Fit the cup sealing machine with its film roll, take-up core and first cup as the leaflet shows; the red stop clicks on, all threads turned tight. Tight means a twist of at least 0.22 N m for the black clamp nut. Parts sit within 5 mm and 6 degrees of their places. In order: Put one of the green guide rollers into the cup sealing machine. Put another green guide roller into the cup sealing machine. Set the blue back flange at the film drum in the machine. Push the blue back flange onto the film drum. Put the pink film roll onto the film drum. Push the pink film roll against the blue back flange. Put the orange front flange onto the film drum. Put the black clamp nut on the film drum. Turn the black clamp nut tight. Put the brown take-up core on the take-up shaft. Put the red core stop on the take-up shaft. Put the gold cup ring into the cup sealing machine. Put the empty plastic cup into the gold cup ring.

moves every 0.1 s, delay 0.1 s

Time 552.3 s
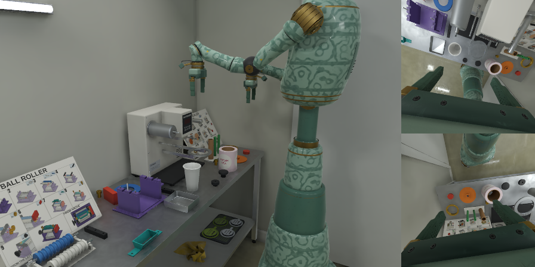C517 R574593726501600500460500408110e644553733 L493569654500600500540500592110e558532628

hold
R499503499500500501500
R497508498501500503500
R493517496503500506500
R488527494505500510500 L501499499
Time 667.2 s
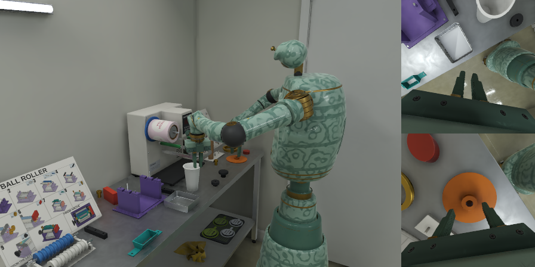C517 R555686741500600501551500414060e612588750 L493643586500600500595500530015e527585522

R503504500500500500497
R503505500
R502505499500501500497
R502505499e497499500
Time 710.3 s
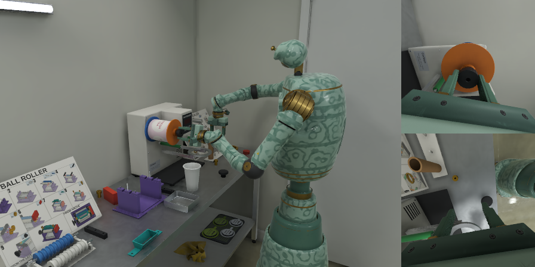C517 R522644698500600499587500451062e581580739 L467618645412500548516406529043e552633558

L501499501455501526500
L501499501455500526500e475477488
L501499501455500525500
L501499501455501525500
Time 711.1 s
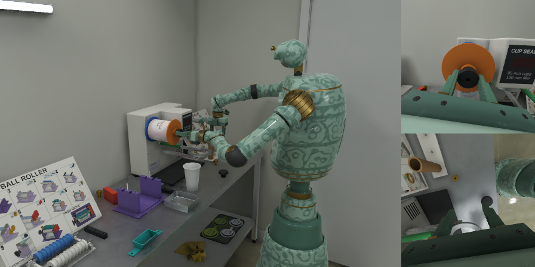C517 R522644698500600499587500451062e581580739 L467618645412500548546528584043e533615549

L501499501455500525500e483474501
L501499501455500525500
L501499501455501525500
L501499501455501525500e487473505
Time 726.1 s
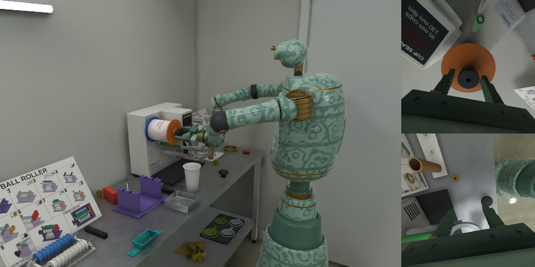C517 R522644698500600499587500451062e581580739 L467618646412500548461558428059e517581557

L501500500545500475500
L501500500545500475500e508525490
L501500500544500475500
L501499500545500475500e510524493
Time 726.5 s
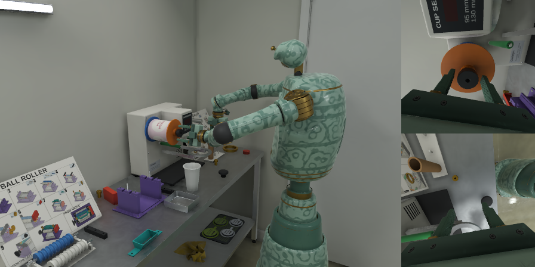C517 R522644698500600499587500451062e581580739 L467618646412501548491598483059e521592552

L501499499545500475500
L501499499544500475500e511524495
L500500500544500475500
L500500500545500475500e514524498
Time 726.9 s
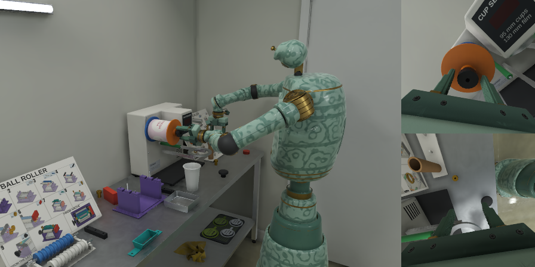C517 R522644698500600499587500451062e581580739 L467618646413501549526585546059e525603549

L501499500545500475500
L501499499545500475500e516523501
L501500499545500475500
L500500500544500475500e517522504
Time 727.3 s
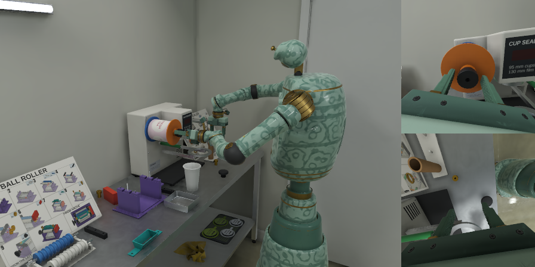C517 R522644698500600499587500451062e581580739 L467618645413500549547525585059e532613549

L501500500545500475500
L501499500545500475500e519522507
L501499499545500475500
L500499500544500475500e522520511
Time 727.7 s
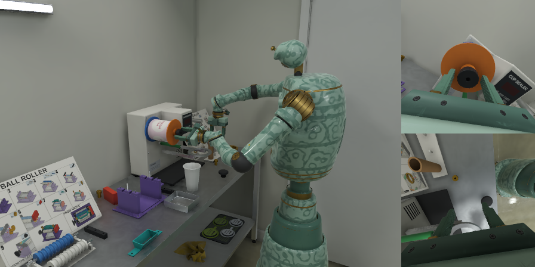C517 R522644698500600499587500451062e581580739 L467618645413500549543451576059e540623551

L500500500544500475500
L501499499544499475500e525519516
L501500499535499481500
L501499499517500491500
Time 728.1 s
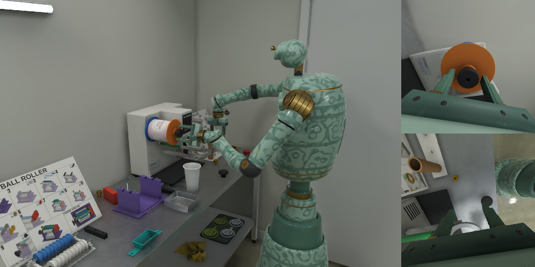C517 R522644698500600499587500451062e581580739 L467618645413500549515405527059e550631557

L500500499504500498500
L500499500
L500499500500500500481
L501499500
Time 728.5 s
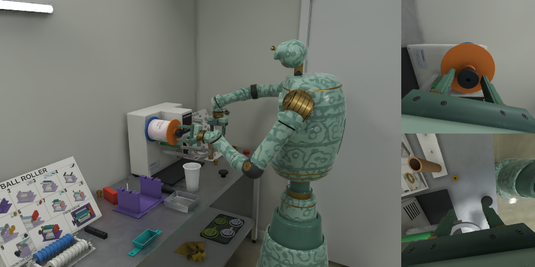C517 R522644698500600499587500451062e581580739 L466618645413500549511402519058e552633559

hold
L501499500500500501496
hold
hold
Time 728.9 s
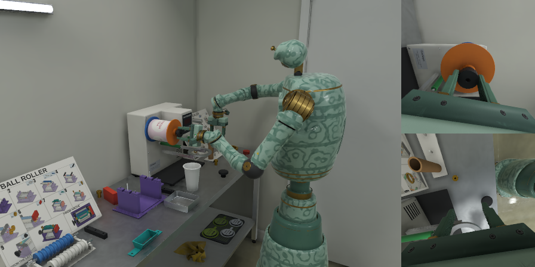C517 R522644698500600499587500451062e581580739 L466618645413500549511402519042e552633559

L501499500490500506500e492495494
L501499500472500516500
L501499500460500523500e476482485
L501499501456500525500
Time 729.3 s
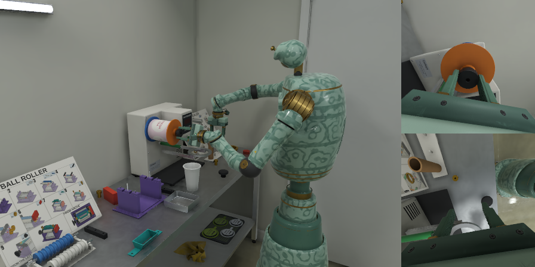C517 R522644698500600499587500451062e581580739 L466618645412500548525413544042e549631556

L501500501455500525500e475478488
L501500501455500525500
L501500501455500525500e478476491
L501500501455501525500
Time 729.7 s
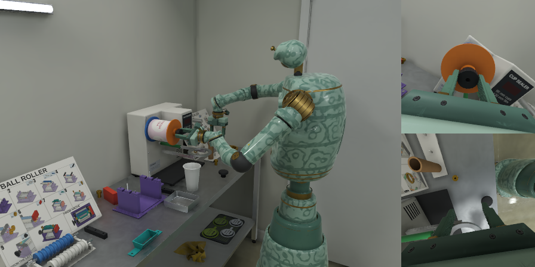C517 R522644698500600499587500451062e581580739 L466618645412499548546471584042e539622551

L501500501455501525500
L501500501455500525500e481476497
L501500501455500525500
L501500501455500525500e484474500
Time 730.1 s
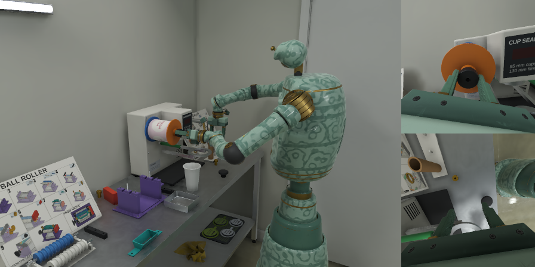C517 R522644698500600499587500451062e581580739 L466618645412499548543545578042e531612549

L501500501455500525500
L501500501455500525500
L501500501455501524500e486474504
L501500501455501524500
